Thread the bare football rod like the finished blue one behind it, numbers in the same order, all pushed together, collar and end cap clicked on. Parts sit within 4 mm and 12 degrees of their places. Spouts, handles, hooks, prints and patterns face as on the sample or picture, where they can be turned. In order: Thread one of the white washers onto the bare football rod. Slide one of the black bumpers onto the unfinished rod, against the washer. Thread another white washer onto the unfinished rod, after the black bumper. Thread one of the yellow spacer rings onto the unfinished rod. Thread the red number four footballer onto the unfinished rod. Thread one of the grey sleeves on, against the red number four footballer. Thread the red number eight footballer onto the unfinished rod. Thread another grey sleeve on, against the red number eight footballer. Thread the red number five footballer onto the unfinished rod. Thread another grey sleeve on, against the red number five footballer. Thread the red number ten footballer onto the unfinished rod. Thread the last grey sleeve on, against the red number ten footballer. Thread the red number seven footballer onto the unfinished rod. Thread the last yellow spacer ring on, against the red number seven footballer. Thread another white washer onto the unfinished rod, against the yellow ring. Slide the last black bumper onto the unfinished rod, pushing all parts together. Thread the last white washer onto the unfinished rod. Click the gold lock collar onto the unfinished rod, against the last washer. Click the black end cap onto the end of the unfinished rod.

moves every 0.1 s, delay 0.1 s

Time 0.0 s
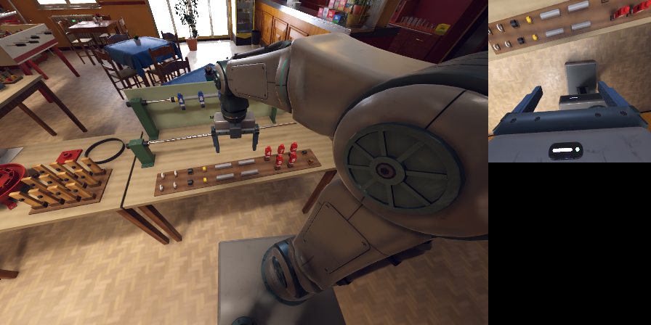C549 R493594349500600501600500509110e532517272

hold
B504500500
B516500500
B531500500
B544500500
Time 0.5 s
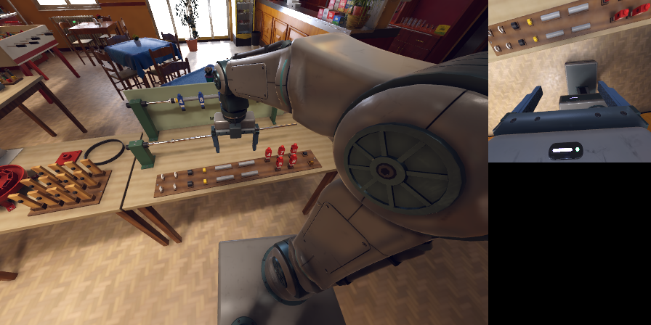C549 R493594349500600501600500509110e532516273

B553500500
B557500500
B557500500
B551500500
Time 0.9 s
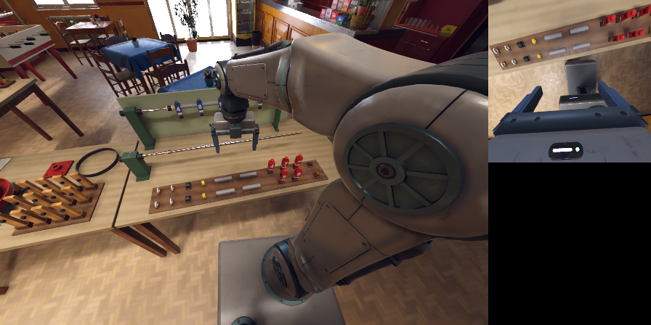C549 R493594349500600501600500509110e532517272

B540500500
B526500500
B512500500
hold
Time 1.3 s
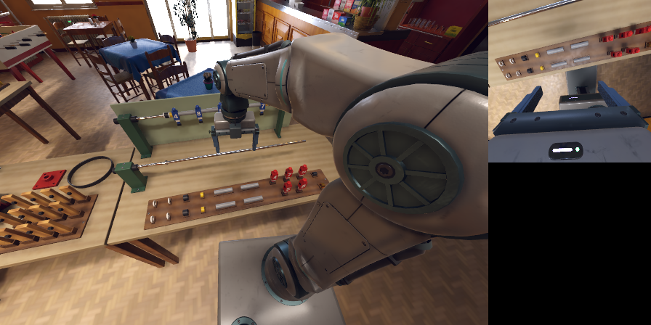C549 R493594349500600500600500509110e532517272

hold
hold
hold
hold
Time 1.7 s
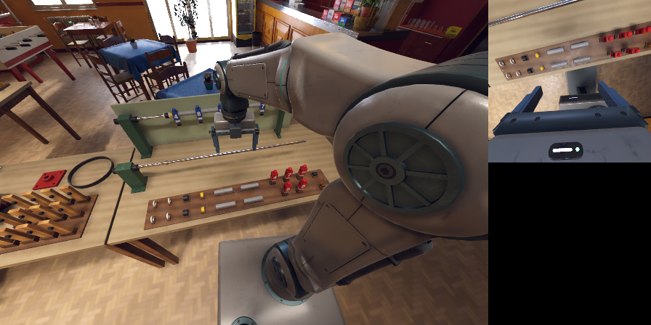C549 R493594349500600501600500509110e532517272

hold
R491505499500504500460
R481511498500508500460
R470518498500512500460
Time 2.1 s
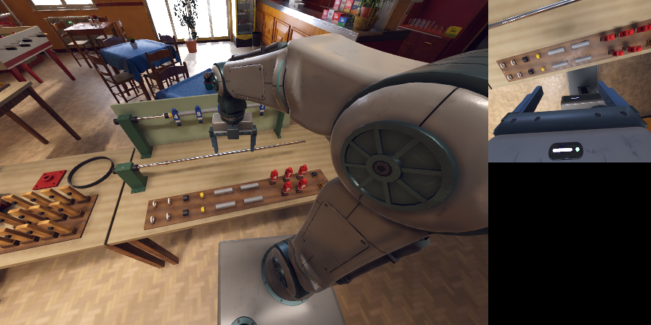C549 R489597348500600501600500503077e531517274

R462523497500516500460
R458525496500517500466
R457525496500518500500
R458525497500518500500
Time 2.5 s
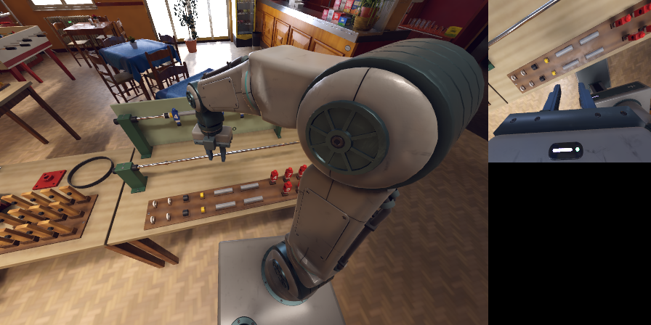C549 R471607347500600500598500478034e525518284

R458526497500518500500
R458526497500518500500
R458526497501518501500
R459527497501518501500
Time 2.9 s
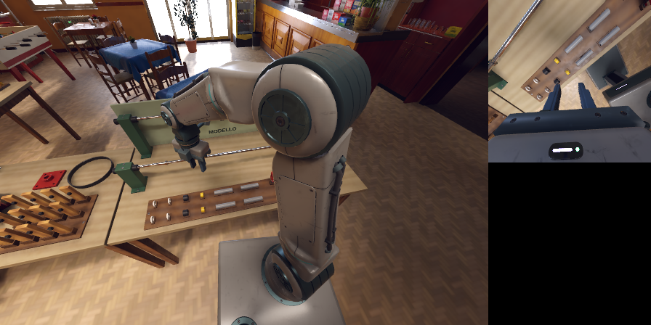C549 R453618345500600500588500452034e514522295

R460527496500517500500
R459527497500517500500
R459528498501518501500
R460529498501518501500
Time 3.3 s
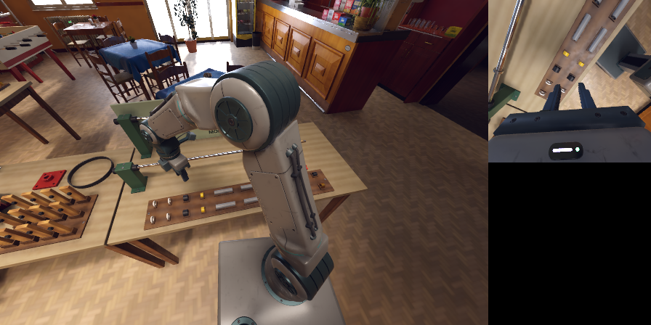C549 R435631344500600500572500431034e500530303

R461529497500518500500
R461530498500518500500
R462531498501518501500
R463531498501517501500
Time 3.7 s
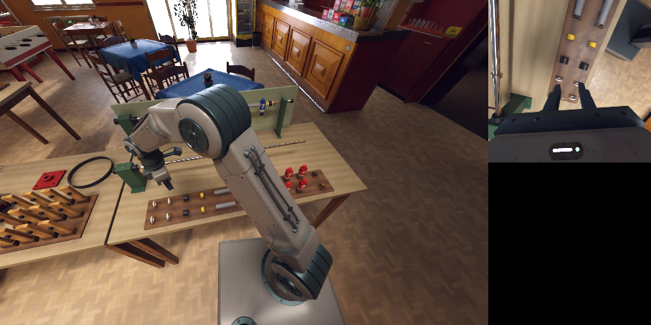C549 R418644343501600500551500414034e484540308

R463532498500517501500
R464534500500518500500
R465534500500517500500
R467535499501511501500
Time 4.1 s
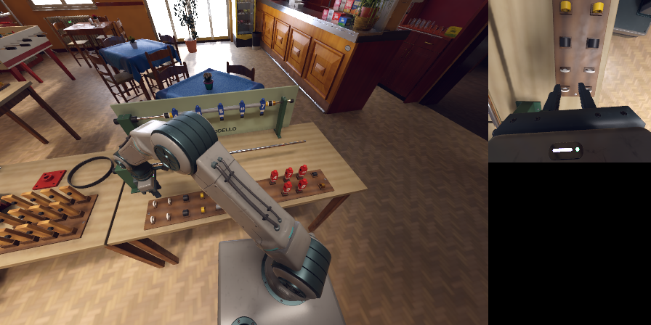C549 R401659342501600500527499404034e469555309

R471535500501506501500
R478528501
R486519501
R494509500
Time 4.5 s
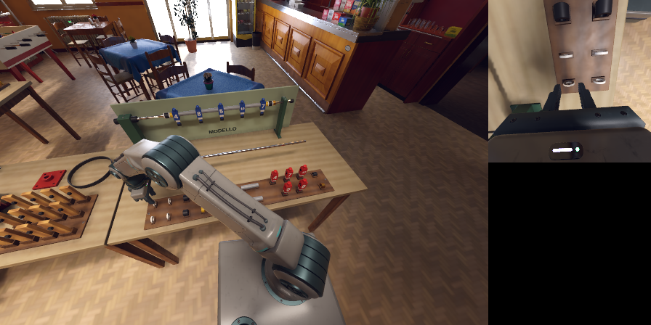C549 R392671343500600500521500402034e460568310

R498502500
hold
hold
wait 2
R498503501
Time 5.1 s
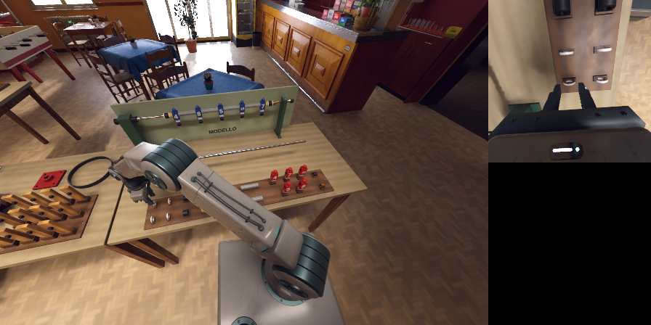C549 R391672343500600500521500402034e459569310

R496506501
R497511500
R500515500
R501518500
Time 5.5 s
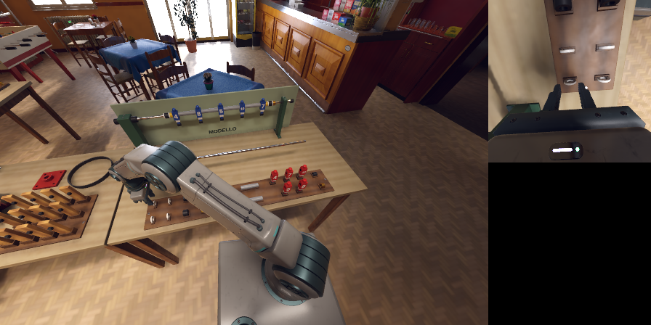C549 R390675343500600500522500402034e458572310

R500520500
R500518500
R500513500
hold
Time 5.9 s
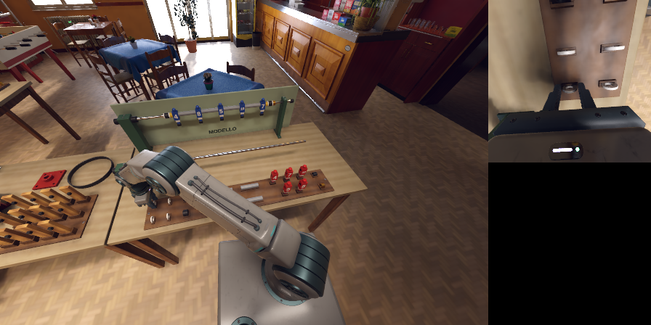C549 R390683343500600500521500402034e456577311

hold
R500500500
hold
R500500500500500500466
hold
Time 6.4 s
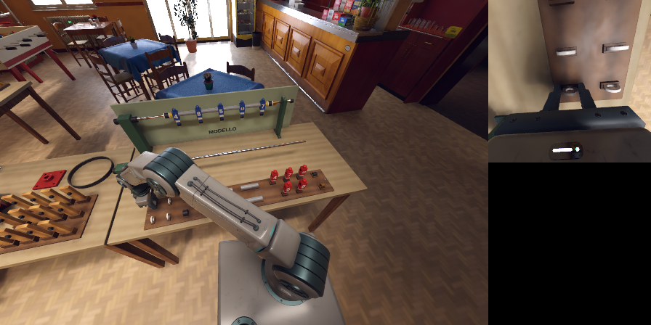C549 R390684343500600500522500402028e456577311

hold
hold
R501498500
R501488501
R504477502
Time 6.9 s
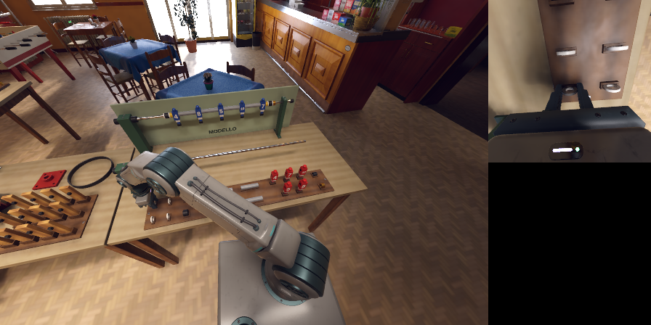C549 R390682343500600500522500402028e457575311

R517469505e517472503
R532467509e526462506
R544471513
R549478515
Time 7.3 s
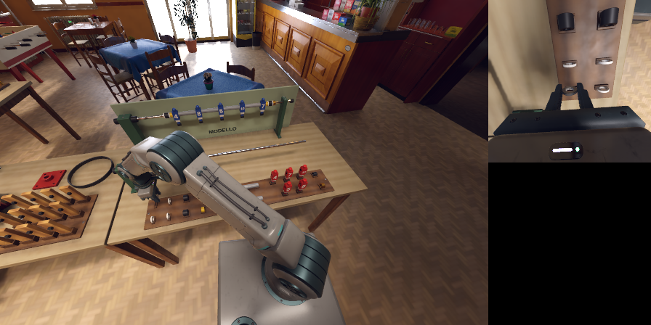C549 R402669347499600501522501402028e466560313

R551484516
R552487517
R553489518
R552490518
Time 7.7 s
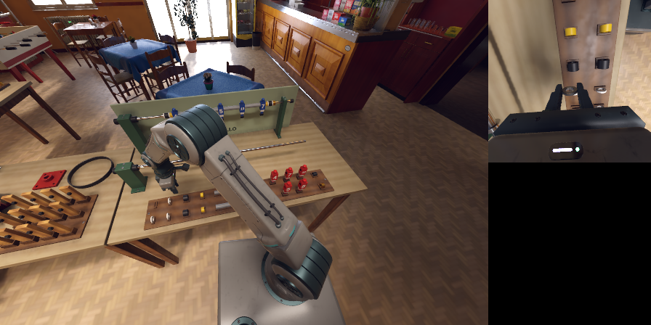C549 R425663354500600501522501402028e480548315

R552491518
R552492518
R552493518
R553494518e532487508
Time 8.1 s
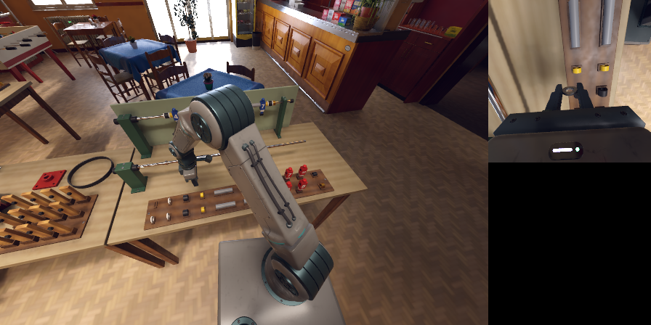C549 R447659362500600501522501402028e493540317

R553494517
R553495516499500500500
R553495515
R554495515
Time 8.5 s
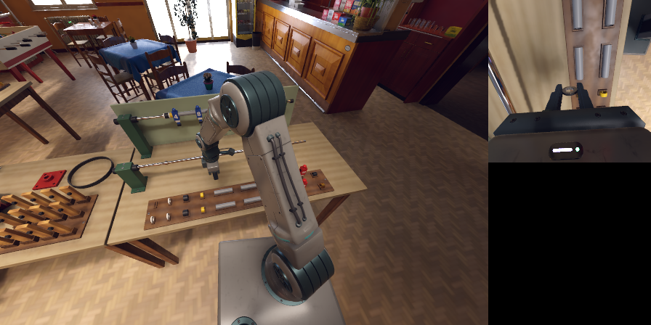C549 R471657370500600500522500402028e506536320

R554496514
R554496513
R554496513
R554496514
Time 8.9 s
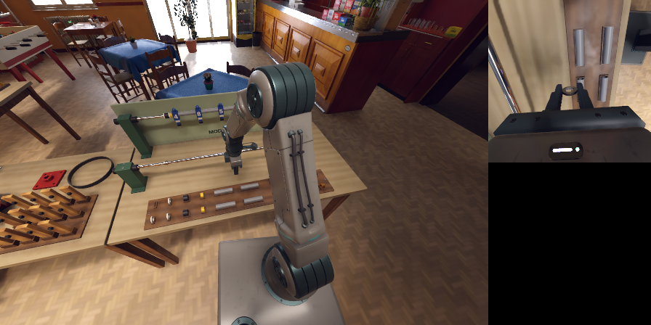C549 R495655376500600500522500402028e518533320

R554497513
R554497512
R554497513
R554497513
